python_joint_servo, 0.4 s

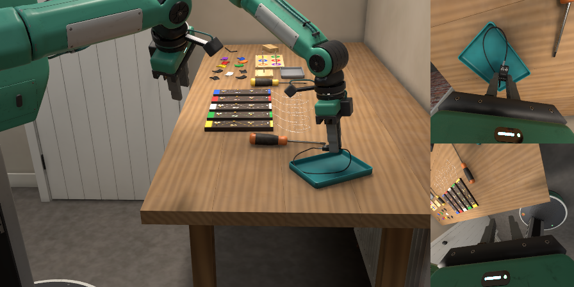R joints 100 -8 -88 74 -61 75 58, 475 266 245, -29 37 -88, 30 -84 -45, 30. L joints -62 131 27 71 121 -52 19, 679 562 63, 14 4 -99, -26 97 1, 17. Torso joints 625. Camera 1163 -373 541, -62 67 -41, 74 67 -4
right.servo_j([1.743, -0.136, -1.527, 1.284, -1.056, 1.301, 1.014])
right.gripper.move(0.030)
left.servo_j([-1.087, 2.288, 0.473, 1.233, 2.112, -0.914, 0.335])
left.gripper.move(0.017)
torso.move(0.625)

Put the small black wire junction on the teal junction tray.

left.servo_j([-1.128, 2.278, 0.481, 1.207, 2.115, -0.891, 0.311])
left.gripper.move(0.000)
